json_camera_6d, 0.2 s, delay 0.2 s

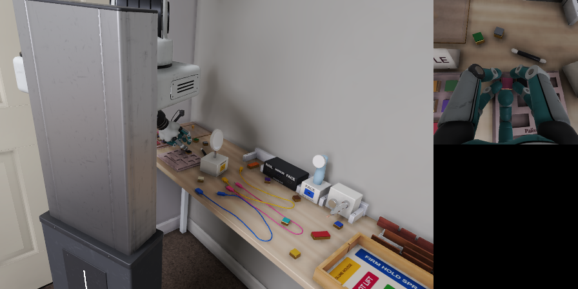R -156 0 1376, 49 56 67, -12 80 -58, 30, tips 0 -27 147, 25 -8 147, 13 17 147, 12 -17 93, -13 -6 146. Base. Camera 625, 9 -91 -42
{"arm": {"position": [-0.156, 0.000, 1.376], "rotation": [0.864, -0.202, -0.462, -0.125, 0.802, -0.584], "gripper": 0.030, "thumb": [0.000, -0.027, 0.147], "index": [0.025, -0.008, 0.147], "middle": [0.013, 0.017, 0.147], "ring": [0.012, -0.017, 0.093], "little": [-0.013, -0.006, 0.146]}, "base": [0.000, 0.000, 0.000]}

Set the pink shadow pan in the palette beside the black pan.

{"arm": {"position": [-0.159, 0.004, 1.381], "rotation": [0.863, -0.281, -0.419, -0.047, 0.782, -0.621], "gripper": 0.027, "thumb": [0.000, -0.027, 0.147], "index": [0.025, -0.008, 0.147], "middle": [0.010, 0.014, 0.145], "ring": [0.012, -0.017, 0.094], "little": [-0.011, -0.004, 0.144]}, "base": [0.000, 0.000, 0.000]}
